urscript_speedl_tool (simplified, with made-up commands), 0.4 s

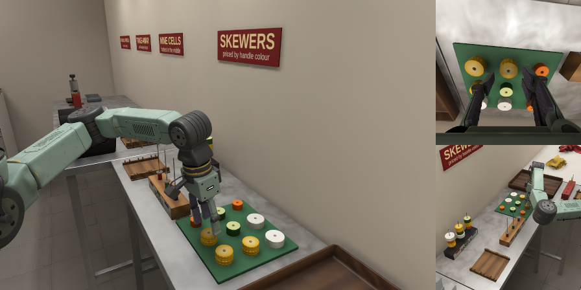R -23 418 587, 14 99 10, -56 0 83, 54. Camera 489, 0 35 94, 100 0 0

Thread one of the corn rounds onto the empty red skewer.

speedl(in_tool([0.007, 0.004, 0.049, 0.00, 0.00, 0.00]), a=5)
rq_move(139)
